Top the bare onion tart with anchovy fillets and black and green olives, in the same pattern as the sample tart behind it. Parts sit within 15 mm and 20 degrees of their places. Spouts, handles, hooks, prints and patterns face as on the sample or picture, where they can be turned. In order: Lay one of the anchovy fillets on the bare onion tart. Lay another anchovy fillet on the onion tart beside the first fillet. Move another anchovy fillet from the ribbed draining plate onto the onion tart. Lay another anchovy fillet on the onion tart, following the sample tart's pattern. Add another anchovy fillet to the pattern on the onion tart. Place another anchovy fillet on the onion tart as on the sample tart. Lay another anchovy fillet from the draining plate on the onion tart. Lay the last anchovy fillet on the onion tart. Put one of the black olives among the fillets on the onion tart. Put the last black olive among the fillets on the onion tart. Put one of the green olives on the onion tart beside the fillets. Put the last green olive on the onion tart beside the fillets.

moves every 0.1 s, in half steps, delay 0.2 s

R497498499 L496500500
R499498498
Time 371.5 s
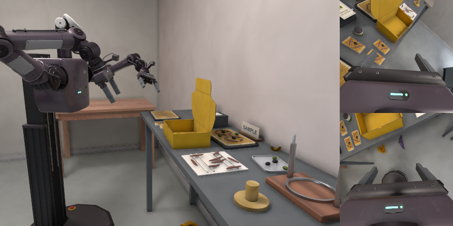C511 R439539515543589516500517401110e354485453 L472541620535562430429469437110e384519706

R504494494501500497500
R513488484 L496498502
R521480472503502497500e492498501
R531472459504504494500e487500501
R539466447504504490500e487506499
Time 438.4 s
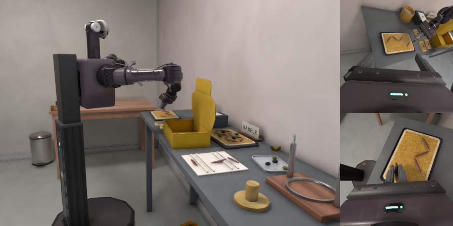C511 R485578665457575550576500565010e500514555 L445541713572562470487469406110e322519721

R480528577499476498500
R486538555502482499500
R494540528502490499500
R499534509502496499500
R499524498
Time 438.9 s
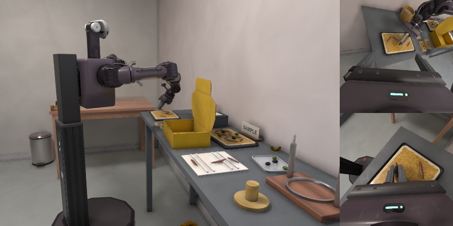C511 R480585689445575537556500583010e497513589 L445541714572562470487469406110e322518721

R498514496500500500511
R498506496
hold
hold
hold
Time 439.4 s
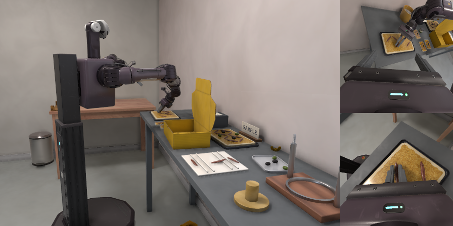C511 R480591690445575536554500584010e495516592 L445541713572562470487469406110e322518721

hold
hold
R499498498
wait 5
R500500494
R501500493
hold
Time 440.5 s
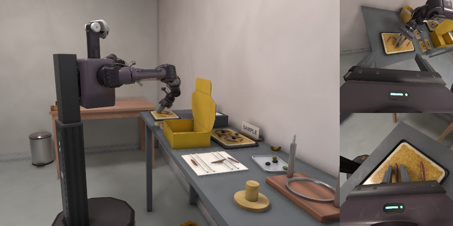C511 R480591690445575536555500584021e495516592 L445541713572562470487469406110e322518721

hold
hold
R498484496
R500468494500502500500
R503456477500508500500
R510450455500514500500e519476436
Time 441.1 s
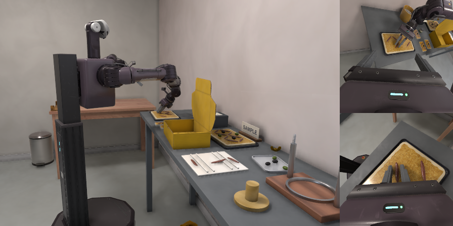C511 R480590690445575536555500584021e496515592 L445541713572562470487469406110e322518721

R520458427502522499500
R525472408503530501500
R528484400501532502500
R529490397501532502500
R527490398500534500500
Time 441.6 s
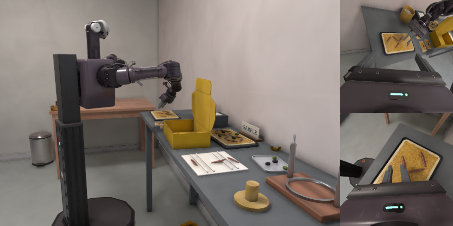C511 R484580675452575546569499573021e500512568 L445541713572562470487469406110e323519721

R527488398500534500500
R529486397501532502500
R529486397501532502500
R529484397498532501500
R529484397498532501500
